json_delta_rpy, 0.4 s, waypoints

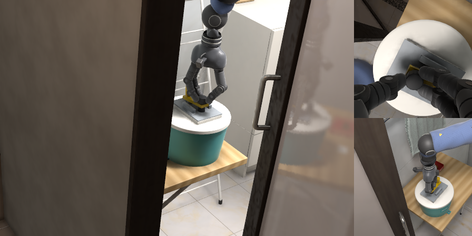R 774 -269 220, 0 0 -100, 58 -82 0, 17, tips 0 -21 176, 15 18 178, -15 19 178. Base. Camera 1647 1128 1083, -42 -75 -50, -89 44 10

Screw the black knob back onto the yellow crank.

{"arm": {"position": {"x": 1.2, "y": -1.3, "z": -1.5}, "rotation": {"roll": -0.2, "pitch": -0.3, "yaw": -23.5}, "grip": 0.01, "thumb": {"thumb_x": 0.0, "thumb_y": 11.6, "thumb_z": -4.0}, "index": {"index_x": 0.0, "index_y": -8.7, "index_z": -2.9}, "middle": {"middle_x": 0.0, "middle_y": -8.8, "middle_z": -2.9}}, "base": {"forward": -0.1, "left": 0.0, "turn_left": 0.0}}
